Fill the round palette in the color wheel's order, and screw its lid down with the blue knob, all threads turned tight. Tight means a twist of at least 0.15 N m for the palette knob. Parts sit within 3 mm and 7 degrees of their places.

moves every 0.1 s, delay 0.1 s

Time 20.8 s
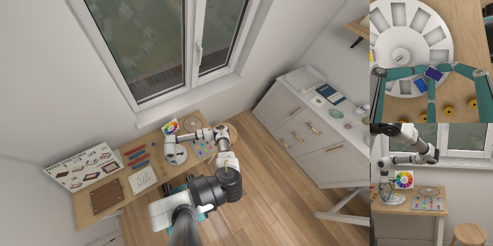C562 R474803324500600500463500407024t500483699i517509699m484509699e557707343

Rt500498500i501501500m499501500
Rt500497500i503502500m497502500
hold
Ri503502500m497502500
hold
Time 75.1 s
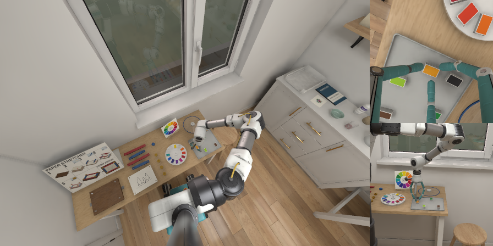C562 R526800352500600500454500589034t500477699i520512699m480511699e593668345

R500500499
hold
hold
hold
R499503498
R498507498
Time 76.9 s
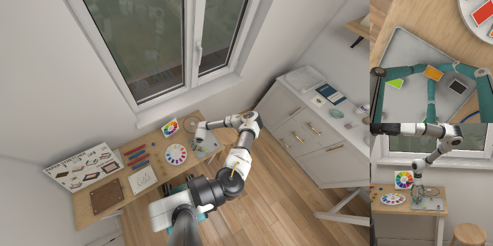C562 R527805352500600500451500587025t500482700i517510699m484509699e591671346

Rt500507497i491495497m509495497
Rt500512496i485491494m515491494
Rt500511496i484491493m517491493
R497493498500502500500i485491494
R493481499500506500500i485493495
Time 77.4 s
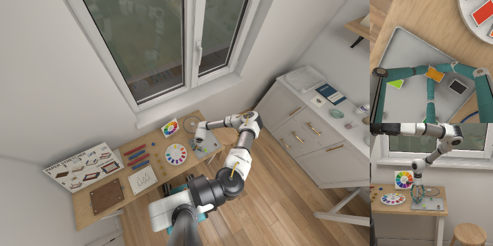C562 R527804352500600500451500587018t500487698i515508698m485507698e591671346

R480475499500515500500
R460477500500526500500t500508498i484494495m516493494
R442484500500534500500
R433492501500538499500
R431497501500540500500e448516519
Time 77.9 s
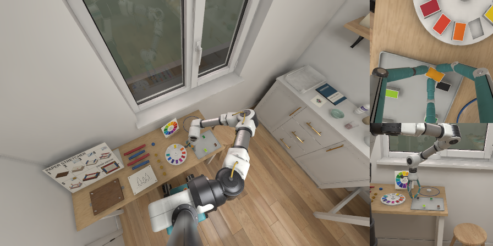C562 R509797353500600500487500599019t500487698i515508698m485507698e581672351

R432500500501540500500m517494494
R441504500501535500500
R455509499500528500500
R473510499500518501500
Rt500507498i483494494m517494494
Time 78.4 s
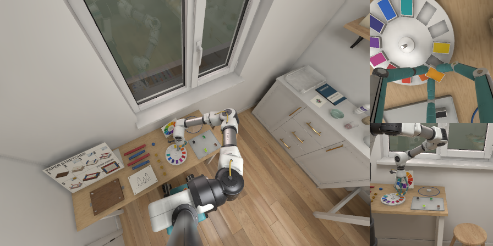C562 R487799353501600499535500594019t500487698i515508698m485508698e562680355

R496502499501503501500
hold
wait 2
R499500498
R499502497
R498504497i482495494m518494494
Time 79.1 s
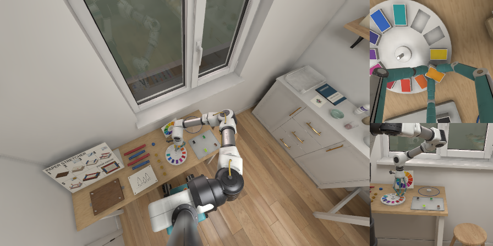C562 R486800353500600500537500593019t500487698i515509698m485508698e561680355

R499505498
R499505499
R500506499
R500505498t500506498m519495493
hold
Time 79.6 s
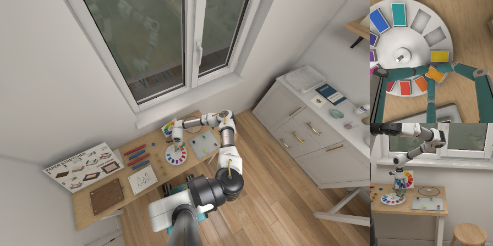C562 R485803353500600500537500593019t500487698i515509698m485508699e560682355

R499500499
Ri482494494m518495494
Rt500505499
Rm519495493
Rt500503499i491497497m510497497
Rt500500499i500500501m500500501
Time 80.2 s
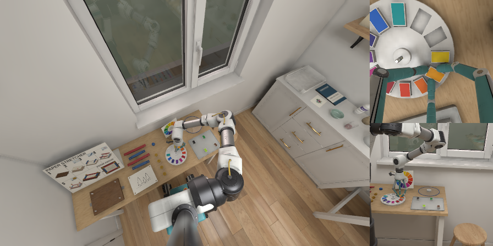C562 R485804352500600500537500593019t500487698i515509698m485508698e560682355

Rt500499500i501501500m499501500
Rt500498500i501501500m499501500
Rt500498500i501501499m499501499
Rt500497500i502501500m498501500
Rt500497500i502502500m497502500
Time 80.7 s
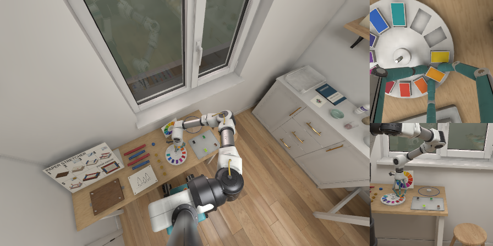C562 R485804352500600500537500593024t500485698i518510699m483510699e560682355

Rt500496500i502501500
Rt500496501
hold
R502493499500499500500
R507483498500497500500
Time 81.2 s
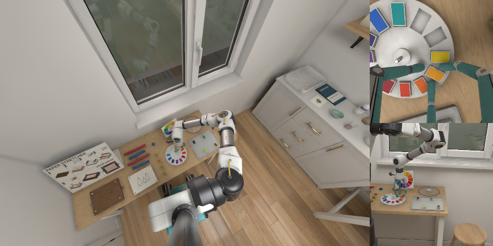C562 R486803352500600500537500593032t500479699i520512699m480511699e560682355

R518478497500492500500t500499500
R532481494500486500500t500498501i500500501
R544488494500481500500i501500501m499500501
R550494493500479500500
R552497493500478499500
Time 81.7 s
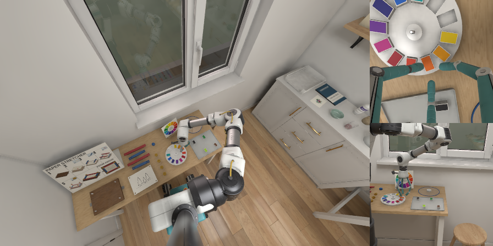C562 R500797351499600500517500599034t500477700i520512700m480511700e574675353

R551498493500478499500
R551499493500478499500e540485484
R551499493500479500500e541485481
R551499492500479500500
R551499492500479499500
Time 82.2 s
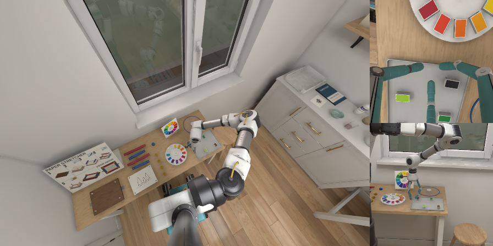C562 R522797348499600500484500599034t500477700i521512700m479511700e592669345

R551500493500478499500
R551501493500478499500e542495467
R545504494500480500500e537498468
R536509494500484500500
R523510496500489500500
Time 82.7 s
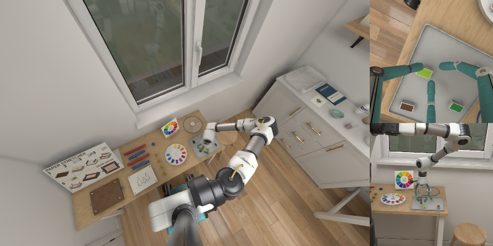C561 R542798346499600500455499589034t500477700i521512700m479511700e608666334

R511507498
hold
hold
hold
R499503498500499499500
R498507498
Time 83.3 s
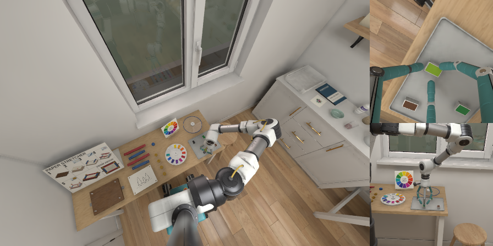C562 R545800346500600500450500587034t500477700i521512700m479511700e609667332

R498511498500499500500
R498511499
R500508499
hold
hold
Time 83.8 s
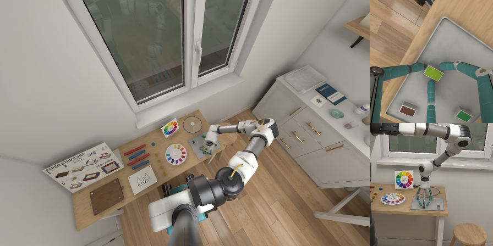C562 R545805346500600500449500586034t500477700i521512700m479511700e607669334

hold
Rt500504500i497499500m503499500
Rt500506500i495498500m505498500
Rt500506500i495498500m505497500
Rt500502499i499499499m502499499
R498497499t500505498i494496498m507496498
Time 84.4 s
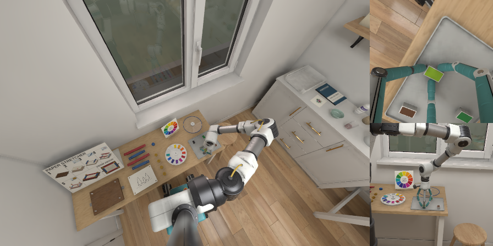C562 R545805346500600500449500586024t500483700i517510700m483509700e607669334

R495487499t500509497i489493496m512493496
R488477500500499500500t500512496i484491494m516491494
R471475501500498500500t500512496i483491494m516491494
R452480502500497499500t500512496
R438488503500497499500e458506534
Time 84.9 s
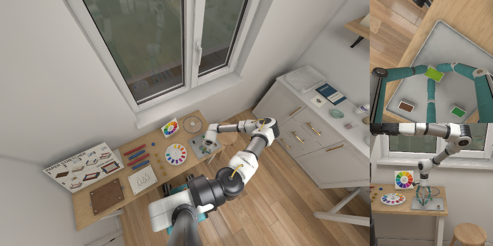C561 R539799347499600500448500586020t500485698i515508699m485508699e603667337

R432494503500497499500m517491493e449510536
R432497504500497500500e447512532
R432498503500497501500e446512528
R433499503500497501500i483492494m516491494
R432499503500496501500
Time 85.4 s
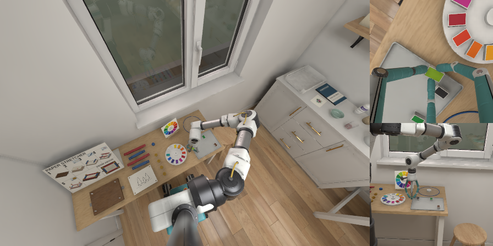C562 R511796348500600500444500583019t500486698i515508699m485508699e580672351

R432499503501496500500
R432499503501497500500
R433500503501497500500
R437502503500497501500
R449506502
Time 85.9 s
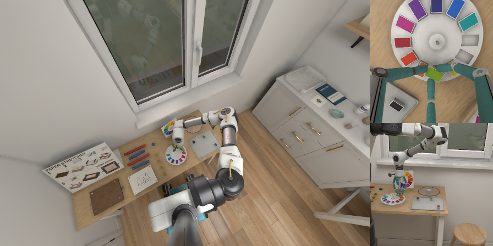C562 R482797350500600500440500580019t500486698i515508699m485508699e554678357

R465510501500498501500t500510497m517492494
R482508500
hold
R498500499
hold
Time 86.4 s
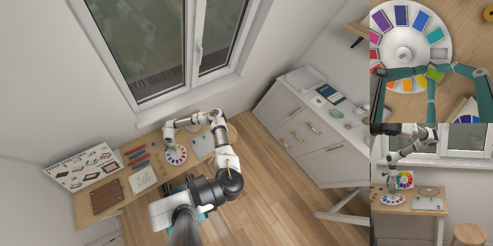C562 R471800351500600500438500579019t500486698i515508699m485508699e547681357

hold
R499501499
R499503499
R499505498
R499505498
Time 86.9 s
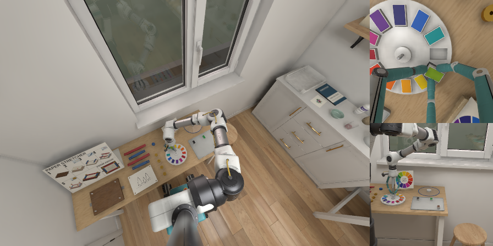C562 R470801351499600500438500579019t500486698i515508699m485508699e546682357

R499505498
R500505499
R500505499i482493494m518493494
hold
hold
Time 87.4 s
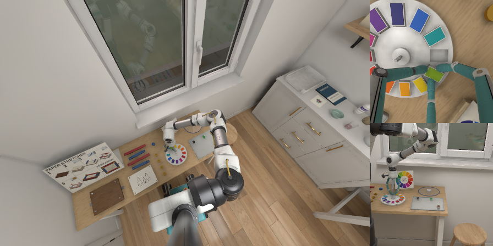C562 R470803351499600500438500579019t500486698i515509699m485508699e546683356

hold
Rt500506498i488495496m511495496
Rt500501499i497499499m503499499
Rt500499500i501500500m499500500
Rt500499500i501501500m499501500
Rt500498500i501501500m498501500
Rt500498500i502501500m498501500
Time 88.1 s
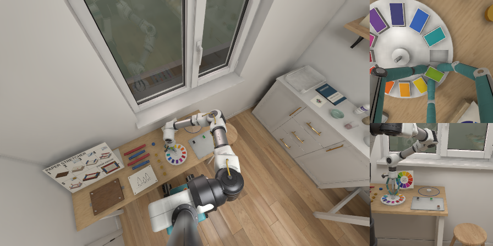C562 R470803351499600500438500579023t500484698i517510699m484509699e546683356

Rt500496500i503502500m496502500
Rt500497500i503503500m496503500
Ri503502500
Ri502502500m497502501
R501496500m498501501
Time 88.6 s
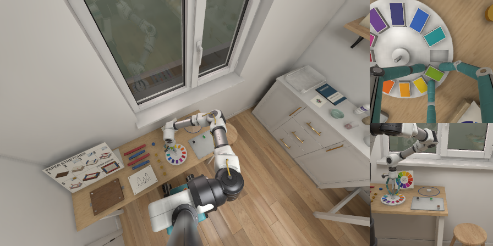C562 R470803351499600500438500579032t500480698i520512699m480512699e546683356

R505487501500501499500i501500500
R512479504t500499500i499499500m500500501
R525478508500502500500i498499500m501499500
R537484512500503500500t500498501
R546492515500503500500t500498501i500500501e543487497
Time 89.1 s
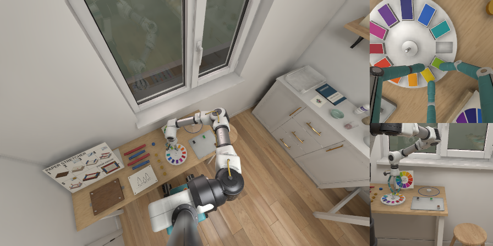C562 R478797354500600500440500580032t500479698i519512699m480512699e555678357

R548496517500503500500t500498501e543487495
R549498517500503500500
R549499516500504500500
R548499516
R548499516500504499500
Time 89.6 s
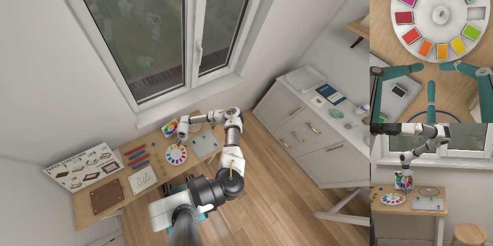C562 R499797361499600500444500583034t500477699i520512700m480512699e573674354

R548499516500503499500
R548499517500504499500
R548499517500503500500
R549499517500503500500
R549499516500503500500
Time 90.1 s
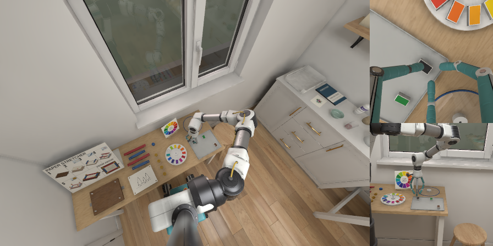C562 R520797369500600500449500586034t500477699i520512700m480512699e589671347

R548499516501504500500
R548500516501504500500e526493484
R545503515e523494485
R537507513500502499500e515500489
R525510508500502499500e508505493
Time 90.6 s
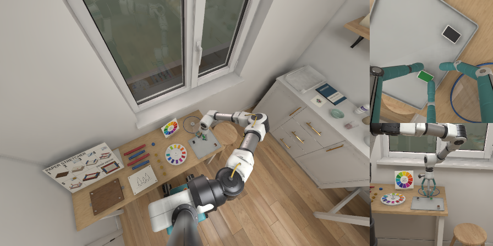C562 R540798376500600500453500588034t500477699i520512700m480512699e599668340

R513508504
hold
hold
hold
R499502497
R498506497
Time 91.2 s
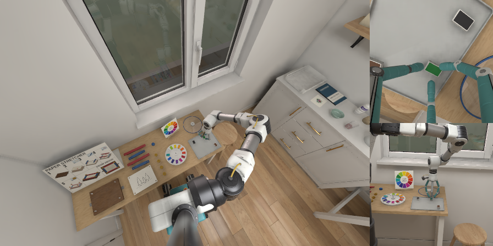C562 R544800378500600500454500589034t500477699i520512700m480512699e600669340

R498510497
R498511498
R499508499
hold
hold
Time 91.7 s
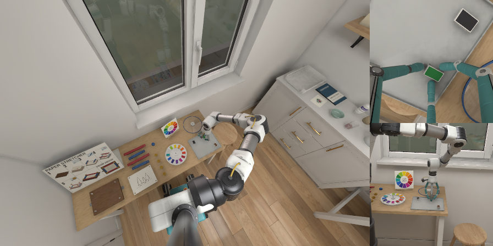C562 R543804377500600500454500589034t500477699i520512700m480512699e598672340

hold
Rt500503500i497498500m502499500
Rt500505500i496497500m504498500
Rt500505500i496497500m504498500
Rt500504500i496498500m504498500
Rt500503499i495497499m504498499
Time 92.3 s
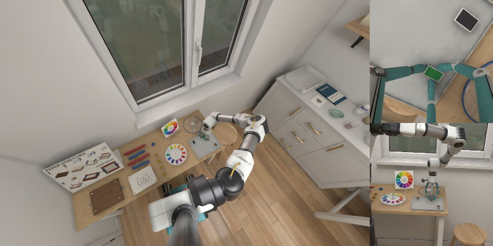C562 R543805377500600500454500589025t500482699i516509700m483510700e598672340

Rt500507497i490494496m509495496
R499497498t500511496i484491494m515491494
R496487497500499500500t500511496i483491493m516491494
R490477495500497500500
R474475489500492500500
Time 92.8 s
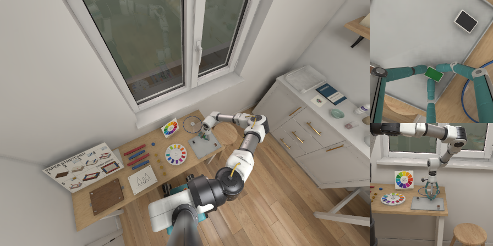C562 R542801377500600500453500588020t500485698i514508699m485508699e599670340

R457480481500488500500m516492494
R444488476500486500500e474500518
R439493475500485500500e467503521
R438497474500485500500e461506522
R439499473500485500500e458508521
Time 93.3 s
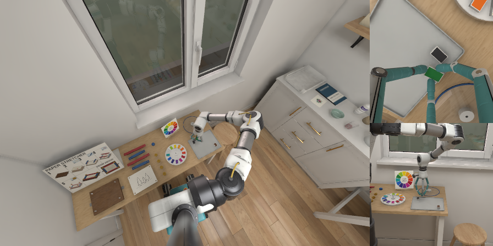C562 R520796368500600500436500577020t500485698i514508699m485508699e588670347

R439499472500485500500
R439499473500485500500
R439499473500484500500
R438499473500484500500
R438499473500485500500
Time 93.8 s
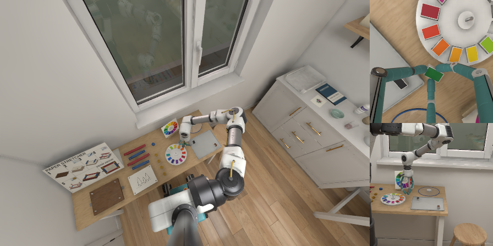C562 R494797356500600500420500560020t500485698i514508699m485508699e567674355

R439499473500485500500
R440500474500485501500
R444502475500486501500
R455506480500489501500
R469510485500492500500m517493494
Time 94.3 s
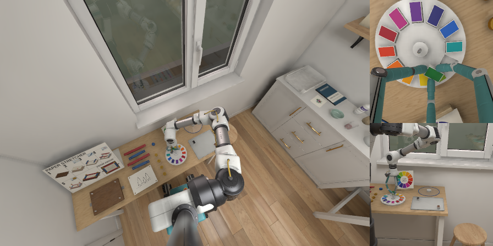C562 R470798346500600500409500541020t500485698i514508699m485508699e545679358

R484508492
R493504496
Ri483493493
hold
hold
